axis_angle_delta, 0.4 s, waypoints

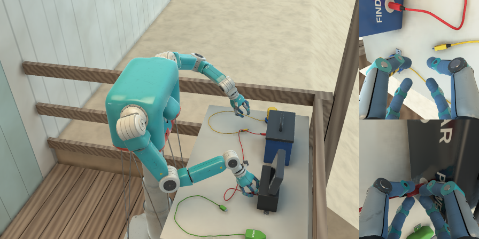R 543 -167 62, 54 -2 -84, 54 -75 38, 13, tips 0 -17 120, 10 0 118, 0 9 117, -19 0 122. L 450 356 133, 49 8 -87, -50 -79 -35, 35, tips 0 24 123, 24 0 123, 0 -24 123, -24 0 123. Base. Camera 524 -1410 1395, -20 78 -60, 98 22 -4

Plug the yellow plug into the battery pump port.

right position: -2.0 -0.4 2.0; rotation: -0.15 0.42 0.89 0.6; gripper: 3.4; thumb: 0.0 -0.7 0.3; index: 1.3 0.0 0.4; middle: 0.0 1.3 0.5; ring: -0.5 0.0 0.1
left position: -3.0 -0.2 -2.0; rotation: 0.00 -0.13 0.99 14.7; gripper: 3.5; thumb: 0.0 0.1 0.0; index: 0.0 0.0 0.0; middle: 0.0 0.0 0.0; ring: -0.1 0.0 0.0
base: 0.0 0.0 0.0
